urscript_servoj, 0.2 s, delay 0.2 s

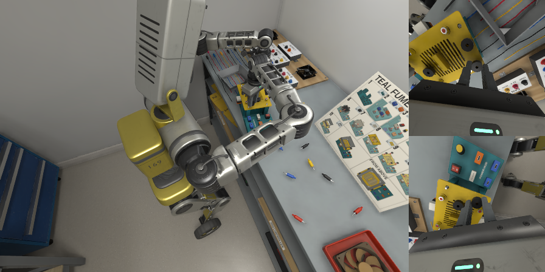R joints 97 4 -94 82 98 -88 -26, 427 52 966, 0 0 -100, -97 -23 0, 23. L joints 91 28 -86 70 89 -95 -18, 547 165 966, 0 0 -100, 87 49 0, 23. Torso joints 392. Base. Camera -1 -421 1640, 18 53 -83, 88 -47 -10
servoj([1.6996, 0.0758, -1.6345, 1.4370, 1.7070, -1.5363, -0.4454]) # right
rq_move(201) # right
servoj([1.5863, 0.4892, -1.4960, 1.2303, 1.5588, -1.6542, -0.3220]) # left
rq_move(201) # left
set_torso([0.392])
set_base([0.000, 0.000, 0.0000])

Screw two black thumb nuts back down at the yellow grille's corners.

servoj([1.6911, 0.0719, -1.6272, 1.4702, 1.6949, -1.5380, -0.7039]) # right
rq_move(254) # right
servoj([1.5804, 0.4784, -1.4916, 1.1993, 1.5487, -1.6497, -0.2201]) # left
rq_move(255) # left
set_torso([0.394])
set_base([0.000, 0.000, 0.0001])
